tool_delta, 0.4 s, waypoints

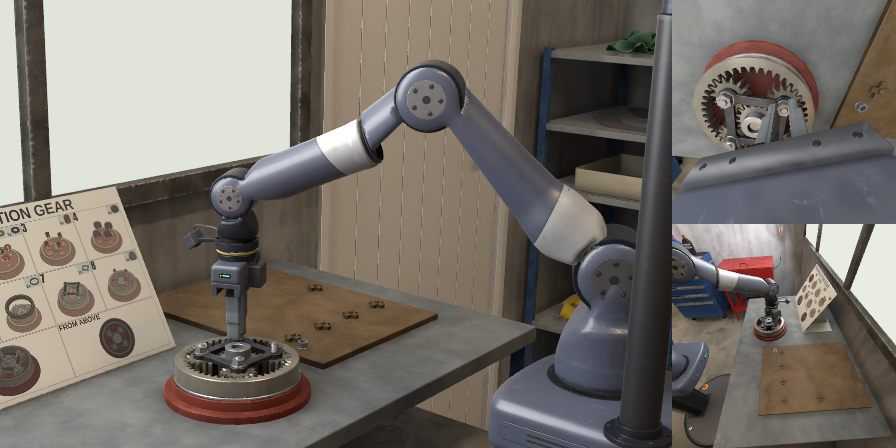R -145 588 1598, 0 100 1, 23 -1 97, 16. Base. Camera 673, 1 25 97, 100 -2 0

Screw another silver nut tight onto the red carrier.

R499500500499500607484 B500500500
